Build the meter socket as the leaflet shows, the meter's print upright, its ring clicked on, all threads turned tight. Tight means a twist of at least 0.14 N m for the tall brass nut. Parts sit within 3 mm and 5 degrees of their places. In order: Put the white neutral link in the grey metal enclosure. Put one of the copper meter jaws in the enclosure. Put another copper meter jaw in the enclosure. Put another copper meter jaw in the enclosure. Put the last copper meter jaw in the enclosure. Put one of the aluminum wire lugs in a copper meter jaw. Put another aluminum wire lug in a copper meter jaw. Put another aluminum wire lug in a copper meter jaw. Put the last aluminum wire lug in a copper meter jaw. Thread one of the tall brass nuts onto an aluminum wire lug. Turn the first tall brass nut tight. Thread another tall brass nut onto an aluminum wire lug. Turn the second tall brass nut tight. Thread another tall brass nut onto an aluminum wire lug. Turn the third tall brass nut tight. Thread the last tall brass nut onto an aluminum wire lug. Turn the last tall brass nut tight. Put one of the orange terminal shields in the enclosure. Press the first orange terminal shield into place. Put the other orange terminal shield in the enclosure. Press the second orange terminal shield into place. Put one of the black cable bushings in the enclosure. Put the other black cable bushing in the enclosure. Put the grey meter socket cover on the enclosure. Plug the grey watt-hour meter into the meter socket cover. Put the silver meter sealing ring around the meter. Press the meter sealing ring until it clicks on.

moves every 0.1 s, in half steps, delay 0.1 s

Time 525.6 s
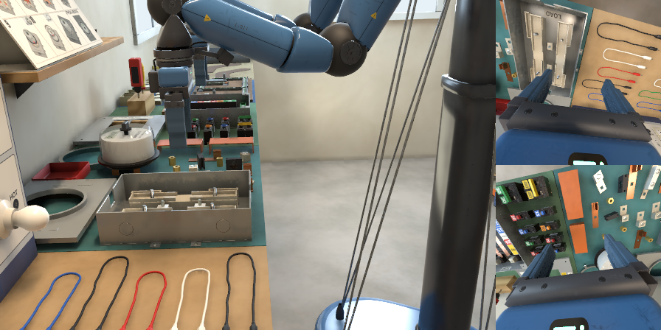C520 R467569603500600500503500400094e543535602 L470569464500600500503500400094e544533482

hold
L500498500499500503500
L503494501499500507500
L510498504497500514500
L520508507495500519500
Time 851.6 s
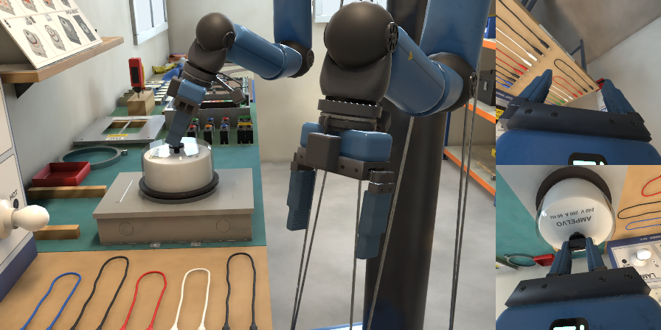C520 R461578490458591500500500400029e529546554 L524575377485597481565495424094e580543448

R503502501
hold
hold
R500506500500500500500
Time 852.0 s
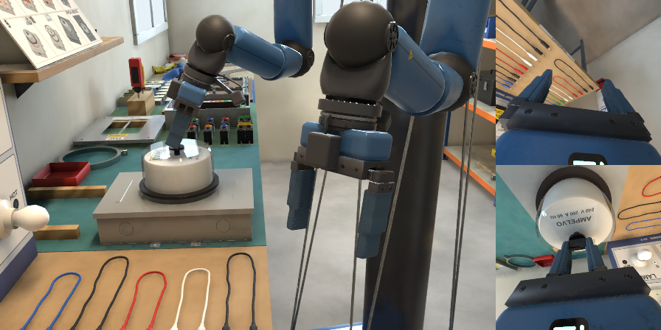C520 R461579490458591500500500400029e529546555 L524575377485597481565495424094e580543448

R500512500
R500518500500500500500
R498524501
R496530501501500497500
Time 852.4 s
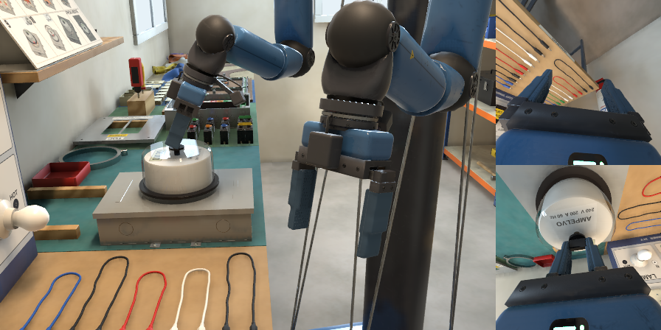C520 R461579490458591500500500400029e529546554 L524575377485597481565495424094e580543448

R496534500
R496532500
R494532500
R495532498
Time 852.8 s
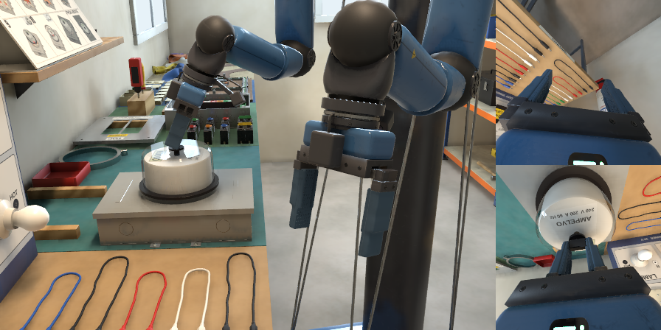C520 R461579490458591500500500400030e529546554 L524575377484597481565495424094e580543448

R497532497
R499532498
R500532500
R499532503
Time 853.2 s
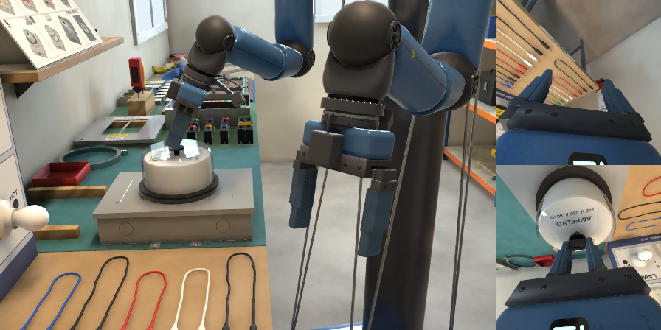C520 R461579490457590500500500400029e529546554 L524575378485597481565495424094e580543448

R497532503
R496532501
R497530499
R499522498
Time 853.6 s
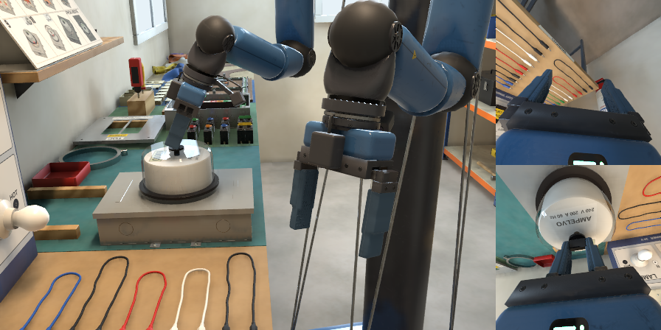C520 R461579490457590500500500400029e529546554 L525575377485597481565495424094e580543448

R502512499
R502506499499500498500
R504500499
hold
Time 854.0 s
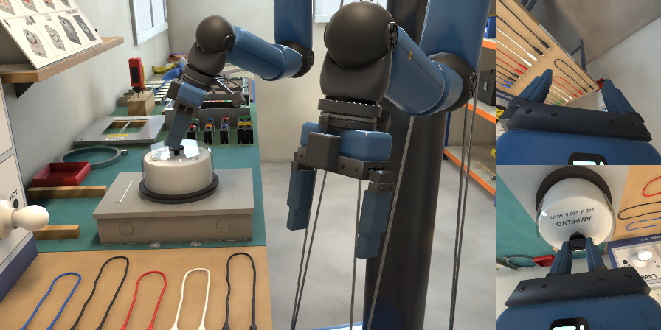C520 R461579490457590500500500400029e529546555 L524575377485597481565495424094e580543448

hold
hold
hold
R502496499500500500500
R503492501
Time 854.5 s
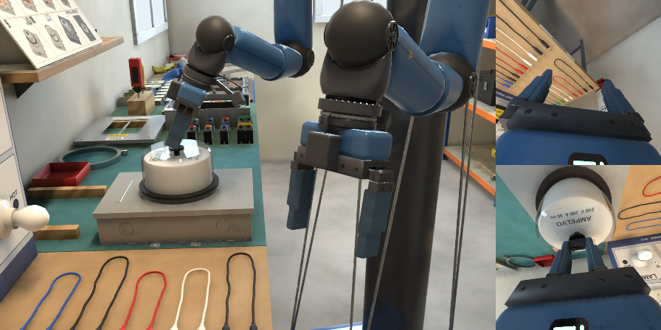C520 R461579490457590500500500400029e529546555 L524575377485597481565495424094e580543448

R503490501
hold
hold
R502496499500500500516
R502498499
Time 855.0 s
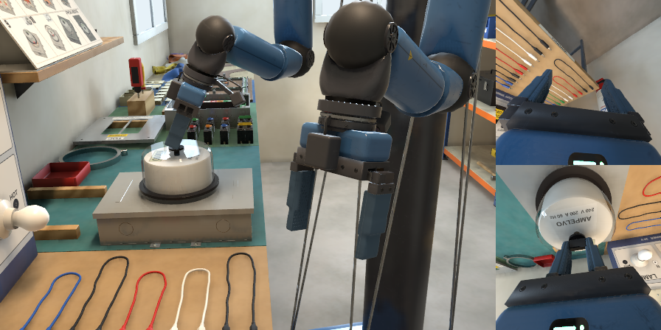C520 R461579490457590500500500400029e529546555 L523575377485597481565495424094e580543448

hold
R503500501
hold
hold
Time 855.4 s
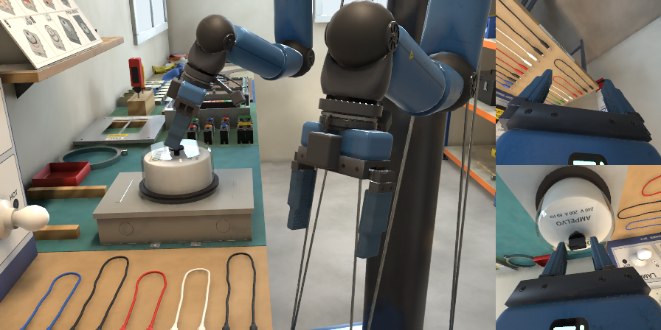C520 R461579490457590500500499400045e529546555 L524575377485597481565495424094e580543448

hold
hold
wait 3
R500502500
hold
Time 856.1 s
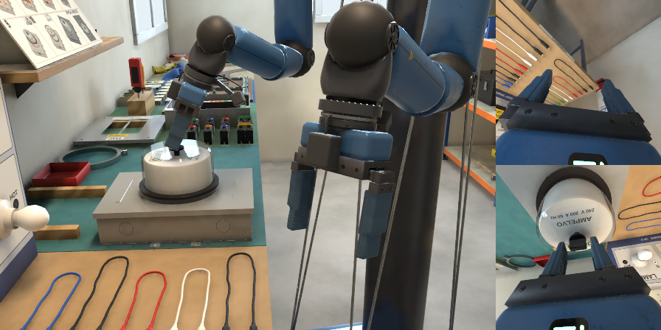C520 R461579490457590500500500400045e529546555 L524575377485597481565495424094e580543448

R500500500
hold
hold
R500480500
R499464503
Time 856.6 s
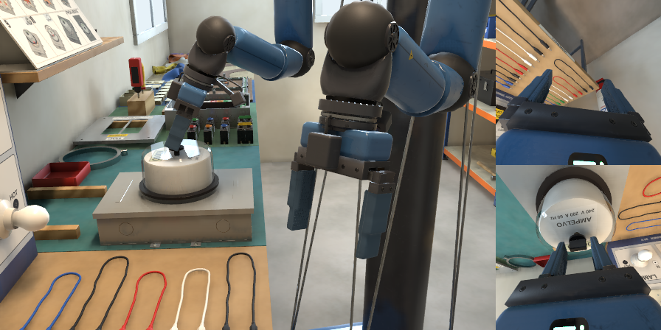C520 R461579490458591500500500400045e529546555 L524575377485597481565495424094e580543448

R491462510500494500500
R482468525501490497492
R467480548501490497500
R453494566501488497500
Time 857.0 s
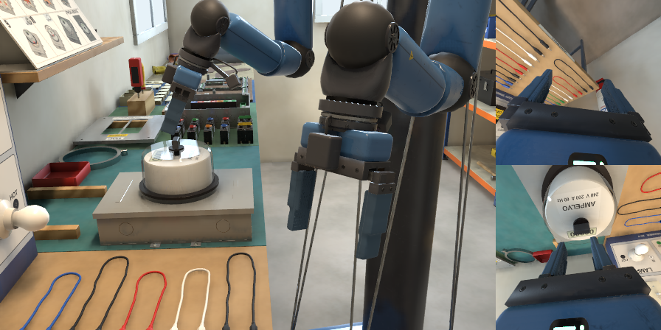C520 R459572493458591498504500400045e529546554 L524575377485597481565495424094e580543448

R446506580501488497500
R443514588502490499500
R443518590502492499500
R443522590500492500500
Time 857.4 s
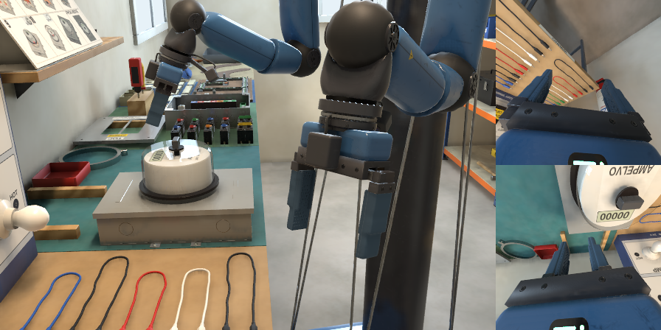C520 R446573512460592495513500401037e533546554 L524575377485597481565495424094e580543448

R446526591500492500500
R447528593502494499500
R447528593502494499500
R449528594503494501500
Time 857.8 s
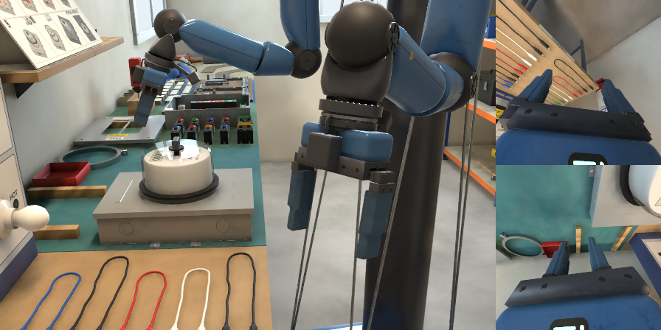C520 R434578533462592492519500402037e533546551 L524575377485597481565495424094e580543448

R452530595503494501500
R454532594500494500500
R457532595500494500500
R457532595502494499500
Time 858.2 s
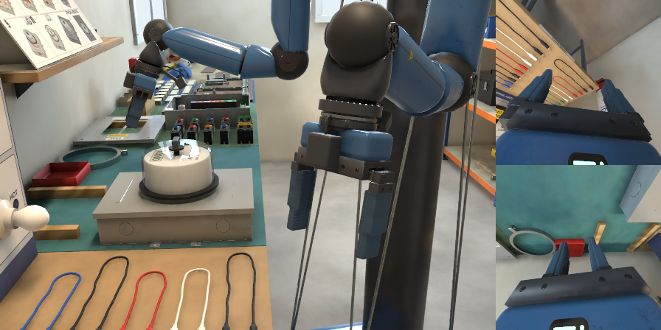C520 R424585554462592490524500403037e525546549 L524575377485597481565495424094e580543448

R458532594502494499500
R459534596502494499500
R462536597502492499500
R465536596502492499500
